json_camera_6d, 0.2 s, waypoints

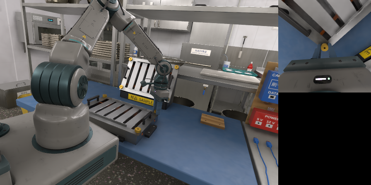R 89 94 798, -10 94 32, -35 -33 88, 23. Base. Camera 1221, 11 -94 -32
{"arm": {"position": [0.089, 0.094, 0.798], "rotation": [-0.932, 0.024, -0.361, -0.348, -0.333, 0.877], "gripper": 0.023}, "base": [0.000, 0.000, 0.000]}

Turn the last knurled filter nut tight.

{"arm": {"position": [0.089, 0.094, 0.798], "rotation": [-0.932, 0.024, -0.360, -0.347, -0.333, 0.877], "gripper": 0.036}, "base": [0.000, 0.000, 0.000]}
